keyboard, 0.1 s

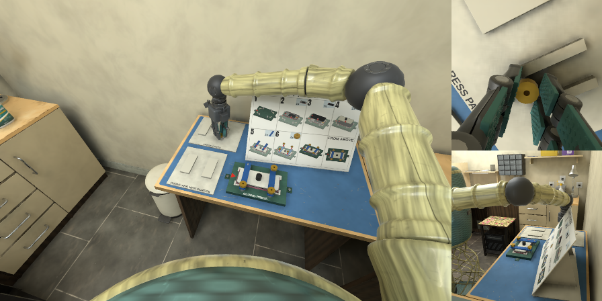R -27 588 691, 1 100 0, 84 0 53, 23. Base. Head 0 46. Camera 622, 0 72 70, 100 0 0

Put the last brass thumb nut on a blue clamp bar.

> r2 x10
